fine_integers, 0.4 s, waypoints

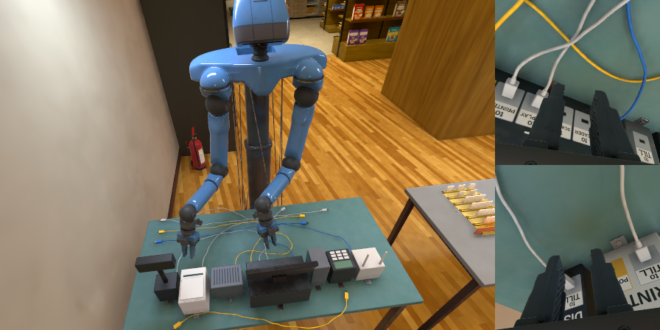R 510 -434 89, 35 -14 -93, 37 93 0, 28. L 513 -33 88, 35 12 -93, -32 95 0, 28. Base. Camera 1206 -175 1195, -76 6 -64, 11 99 -5
51018,-43450,8915,5270,27125,-985,2834,51283,-3302,8834,-4430,27303,822,2834,0,0,0

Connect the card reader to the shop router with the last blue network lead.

45387,-50056,8441,11064,25575,-2175,2834,45513,4627,8322,-9804,25995,1890,2834,-12,4,-1
